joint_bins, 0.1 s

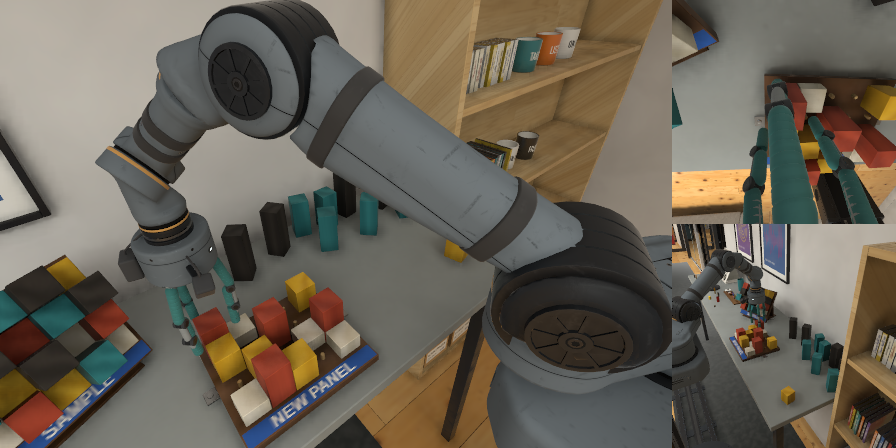R joints -62 36 52 76 -17 61 -33, 540 340 90, 1 -1 -100, 69 -72 1, 72. Torso joints 832. Base. Camera 89 398 557, 65 -49 -57, -63 -77 -5

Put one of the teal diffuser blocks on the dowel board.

129 127 126 128 127 131 127 144 128 128 128 128
